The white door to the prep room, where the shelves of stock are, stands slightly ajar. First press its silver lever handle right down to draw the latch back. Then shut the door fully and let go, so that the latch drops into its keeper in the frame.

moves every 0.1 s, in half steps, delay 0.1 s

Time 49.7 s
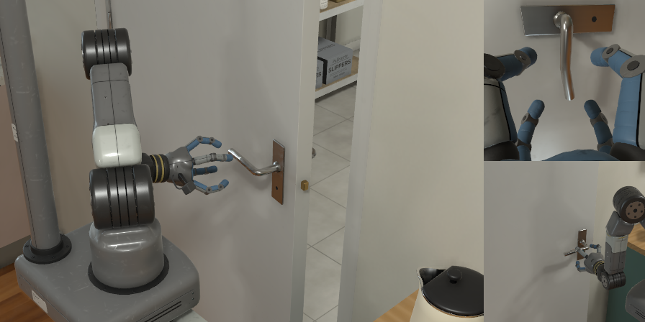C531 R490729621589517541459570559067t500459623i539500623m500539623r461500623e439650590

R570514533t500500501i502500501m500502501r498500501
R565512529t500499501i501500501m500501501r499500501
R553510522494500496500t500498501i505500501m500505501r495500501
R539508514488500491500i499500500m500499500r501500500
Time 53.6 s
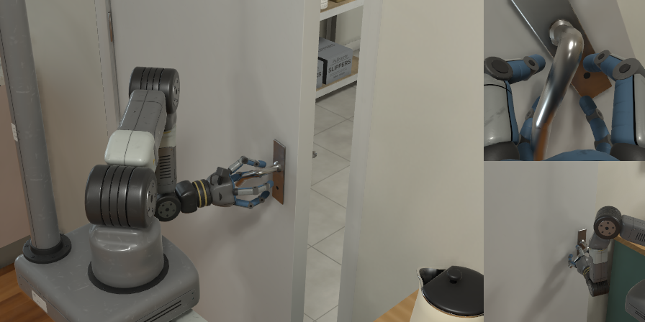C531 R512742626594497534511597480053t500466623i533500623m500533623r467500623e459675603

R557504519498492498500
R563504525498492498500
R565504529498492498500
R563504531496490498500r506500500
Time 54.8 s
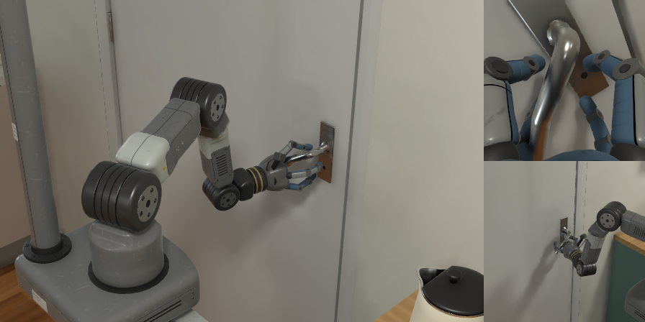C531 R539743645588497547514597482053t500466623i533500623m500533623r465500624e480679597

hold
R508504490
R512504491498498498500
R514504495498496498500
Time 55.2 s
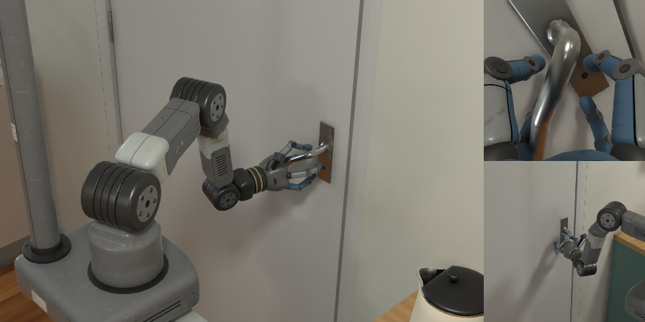C531 R539743645588497548514597481053t500466623i533500623m500533623r466500623e480679597

R516504495r509500499
R516504495
R516504495
R516504495498498498500
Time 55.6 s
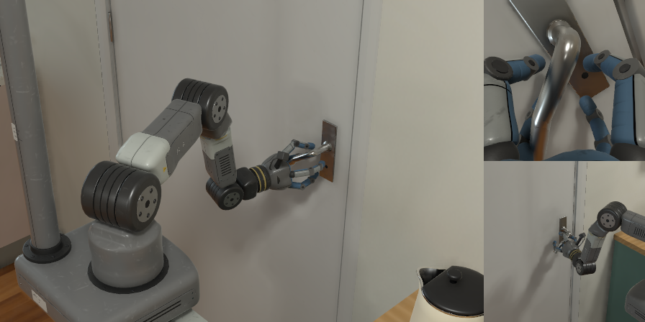C531 R541743646587497549514597482053t500466623i533500623m500533623r467500623e481680597

R516504495498496498500
R502498498500500500500
hold
hold
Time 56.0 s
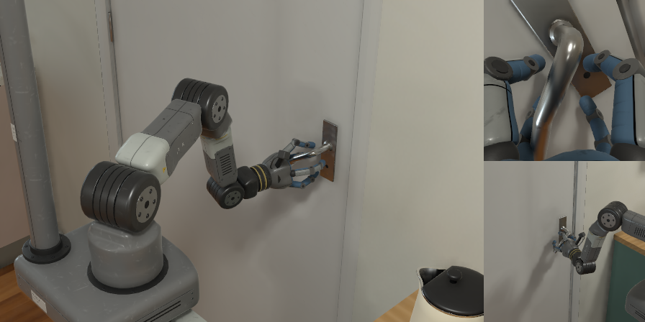C531 R540742647587497550513598482053t500466623i533500623m500533623r469500623e481680597

hold
R508502494r505500499
Rr504500500
hold
R506500496502500502500r503500500
R506496500508500508500r503500500
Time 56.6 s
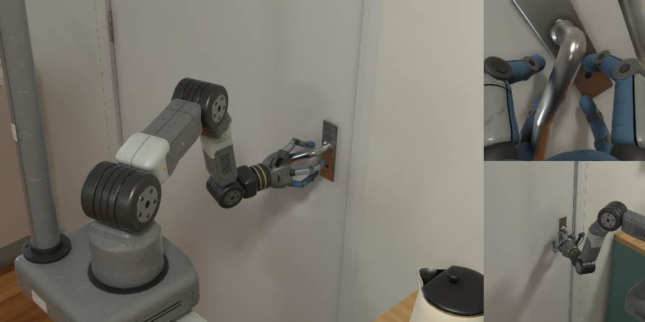C531 R540742647587497550513598482053t500466623i533500623m500533623r469500623e481679597

R502492504515500515500
R500488506521500521500r502500500
R498486506525500523500
R498488506525500525500
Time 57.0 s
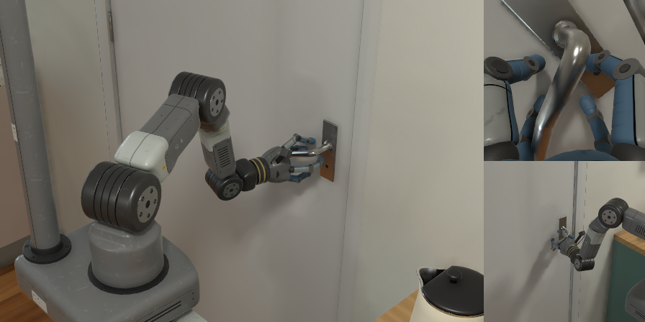C531 R540740649586502550500600495053t500466623i533500623m500533623r469500623e480676597

R498486506525500527500r501500500
R498486504525500527500
R498488502525500527500
R498488502525500525500t500499500i502500500m500502500r499500500
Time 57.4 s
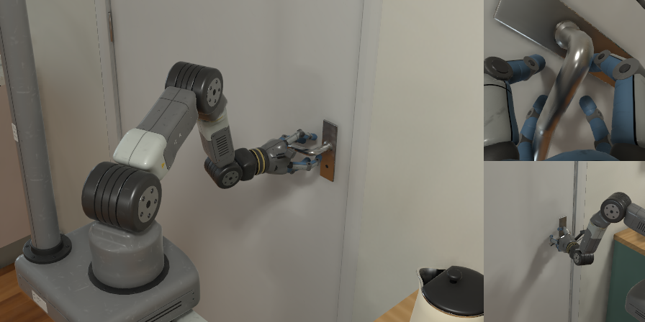C531 R539737651585510551480597514053t500466623i533500623m500533623r468500623e478670595

R498488500523500523500t500496500i505500500m500505500r495500500
R498488500521500523500t500499500i502500500m500502500r497500500
R496490498523502523500t500492500i508500500m500508500r489500499
R496490494523502523500t500497500i503500500m500503500r494500500
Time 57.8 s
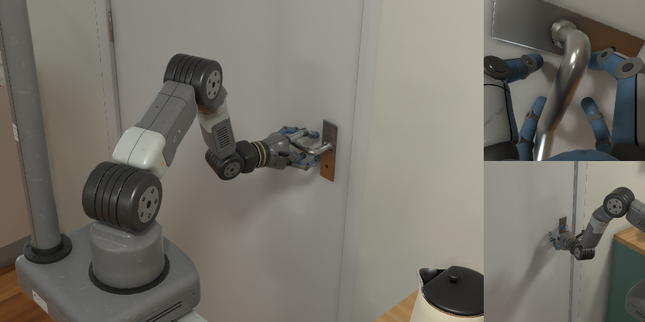C531 R538735651583516554463588530059t500464623i536500623m500536623r465500623e478665593

R494490492523500525500t500490500i510500500m500510500r489500500
R494488492525500525500r493500500
R496490494519502517500r495500500
hold
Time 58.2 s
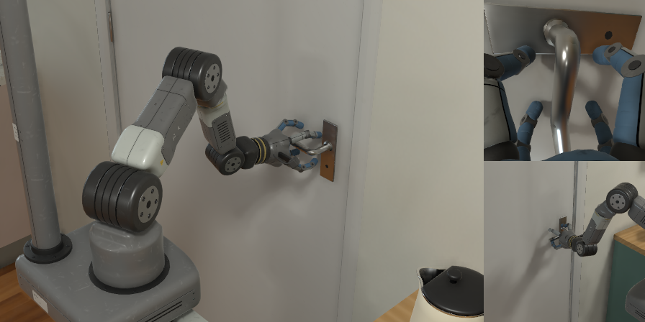C531 R537734651580521556449573545077t500454623i545500623m500545623r454500623e477661591

R500498498502500502500
hold
Rt500499500i501500500m500501500r499500500
R494494492504500498500t500490500i510500500m500510500r490500500
R485490485510502498500
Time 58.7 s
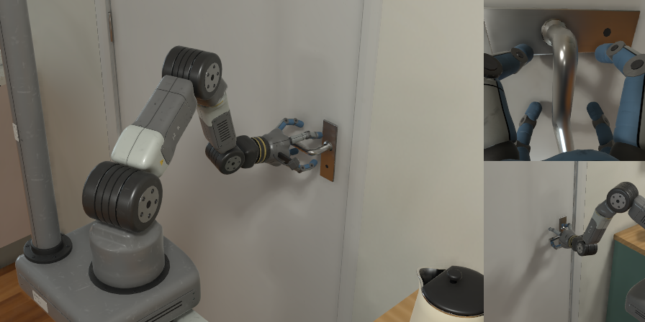C531 R537734651580521556448572547080t500453623i547500623m500547623r453500623e477660591

R465486472510502498500
R442484459
R428482449
R423482445
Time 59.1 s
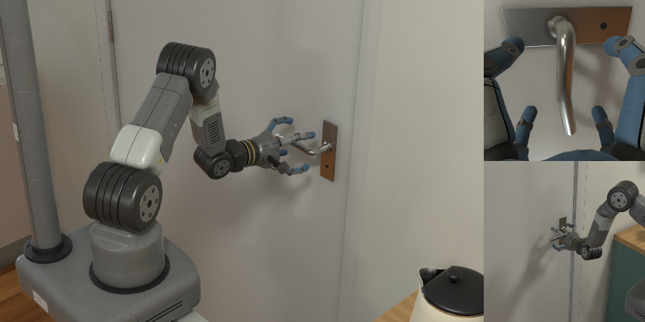C531 R529731645581517556450570551099t500444623i556500623m500556623r444500623e474657591

R432482449
R444486458
R461490470
R477492481
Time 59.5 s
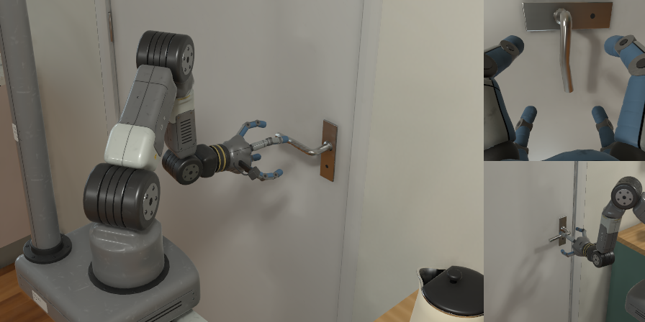C531 R514728635581517557450570551099t500443623i556500623m500556623r444500623e465651589

R487496489500500502500
hold
R500498496
hold
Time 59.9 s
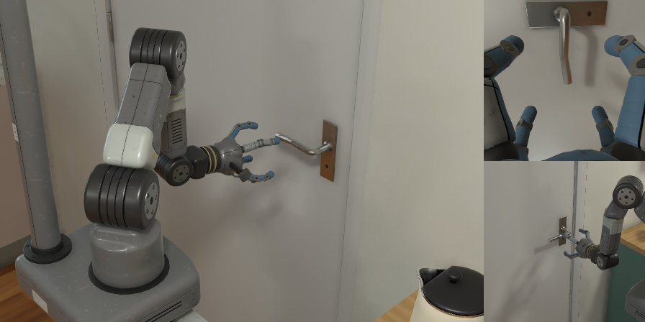C531 R511727632581518556449570551099t500443623i556500623m500556623r444500623e463649589

hold
hold
hold
hold
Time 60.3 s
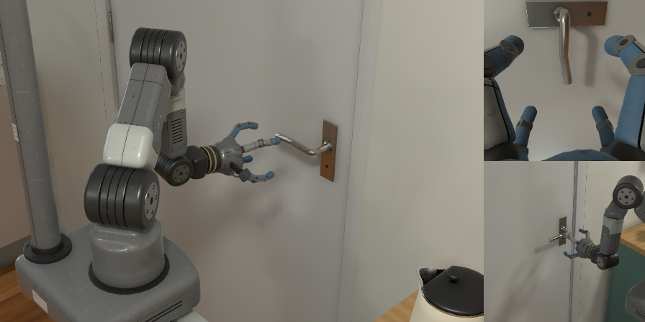C531 R511727632581518556449570551099t500443623i556500623m500556623r444500623e463649589

hold
hold
hold
hold
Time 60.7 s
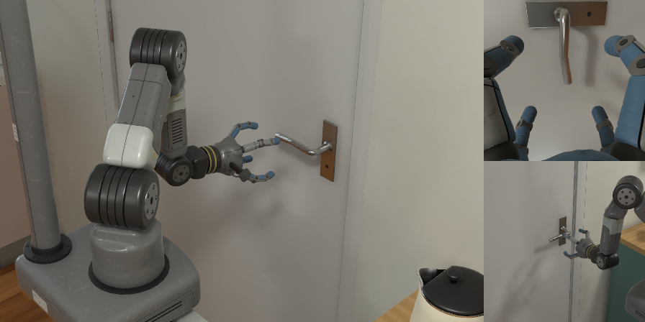C531 R511727632581518556449570551099t500443623i556500623m500556623r444500623e463649589

done
